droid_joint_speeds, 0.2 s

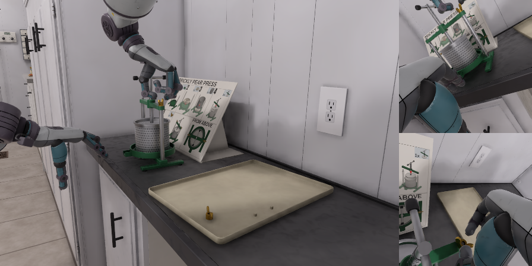R joints 124 18 -122 112 -111 88 -37, 641 -14 220, 0 0 -100, 69 -73 -1, 11, tips 24 35 133, 26 78 135, 9 54 92. L joints 16 18 -62 125 -56 -98 75, 405 0 36, 34 16 -93, -84 -39 -38, 119, tips 21 14 152, 30 -130 154, 6 -130 154. Torso joints 499. Camera 315 -884 338, 46 86 -23, 88 -47 0

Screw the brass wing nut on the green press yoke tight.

[-0.08, -0.08, 0.06, -0.15, 0.23, 0.19, 0.31, 0.92, -0.001, 0.015, 0.007, -0.003, 0.006, 0.006, 0.000, 0.000, 0.009, 0.00, 0.00, 0.00, 0.00, 0.00, 0.00, 0.00, 0.00, 0.000, 0.000, 0.000, 0.000, 0.000, 0.000, 0.000, 0.000, 0.000, 0.000]
